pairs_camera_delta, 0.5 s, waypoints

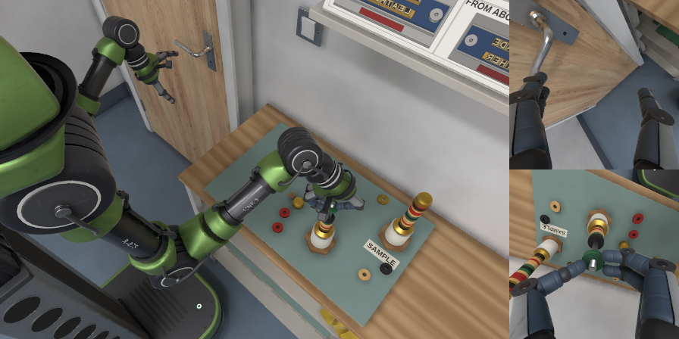R 183 87 838, 14 48 87, -94 -21 27, 20, tips 0 -19 129, 12 18 131, -12 18 131. L -268 -300 1141, 38 -3 92, -2 100 4, 126, tips 0 75 145, 12 -74 147, -12 -74 147. Base. Camera 1775, -2 -56 -83

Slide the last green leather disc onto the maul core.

R: position x=+1 y=+20 z=+32 rotation rx=-6.0 ry=-1.7 rz=+1.3 grip=-15 thumb thumb_x=+0 thumb_y=+10 thumb_z=-6 index index_x=+0 index_y=-8 index_z=-3 middle middle_x=+0 middle_y=-8 middle_z=-4 | L: position x=+0 y=+0 z=+0 | base forward=+0 left=+0 turn_left=+0.0
